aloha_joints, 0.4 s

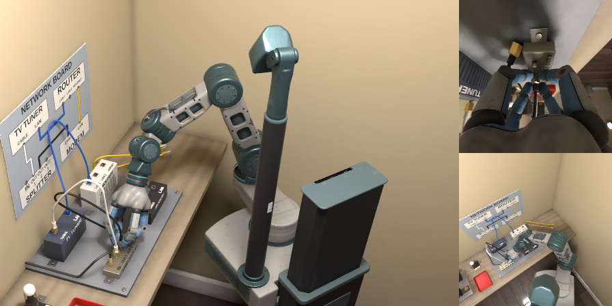R joints 6 -75 17 118 -33 21 -86, 214 424 64, -36 46 -81, -91 2 41, 19, tips 0 -19 158, 20 0 158, 0 18 158, -18 0 158. Torso joints 552. Base. Camera -910 912 1312, 64 -47 -61, -55 -83 7
[0.111, -1.309, 0.289, 2.068, -0.568, 0.367, -1.498, 0.12, 0.000, -0.019, 0.158, 0.020, 0.000, 0.158, 0.000, 0.018, 0.158, -0.018, 0.000, 0.158, 0.552, 0.000, 0.000, 0.000]

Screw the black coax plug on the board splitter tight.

[0.110, -1.398, 0.202, 2.176, -0.424, 0.250, -1.323, 0.00, 0.000, -0.007, 0.151, 0.002, 0.000, 0.148, 0.000, -0.001, 0.147, 0.001, 0.000, 0.147, 0.552, 0.000, 0.000, 0.000]
